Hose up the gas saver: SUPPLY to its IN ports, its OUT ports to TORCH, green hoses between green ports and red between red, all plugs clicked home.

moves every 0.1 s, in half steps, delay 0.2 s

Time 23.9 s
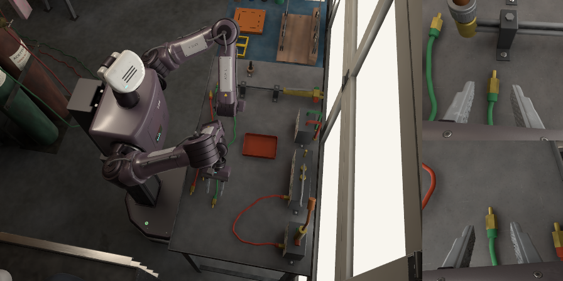C563 R479860369486580441403500523045e475747365 L505860480513580559597500477046e495748485

hold
hold
hold
R500506500500500500490 L498506497500500500489
R500514500500500500484 L497514495500502500483
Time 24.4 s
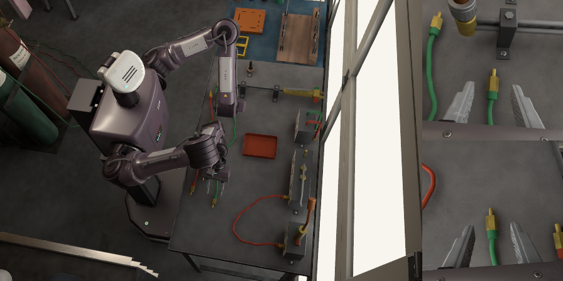C563 R479860369486580441403500523045e475747365 L504860479513580559597500477046e496748484

R500524500 L499524494
R500534500 L499532494
R500536500 L498534497
R497532499 L498532497
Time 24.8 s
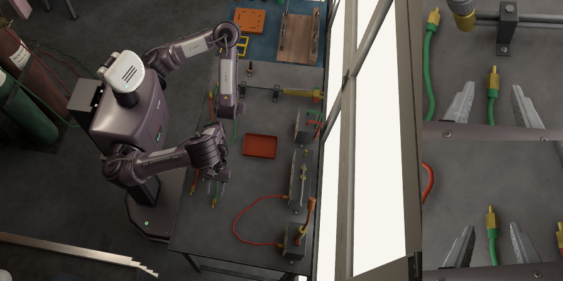C563 R479863369486580441403500523038e476749366 L504864478514580558597500477046e497750482

R497524499 L496524498
R496516498 L497516499
hold
R497502499 L497500499500502500500
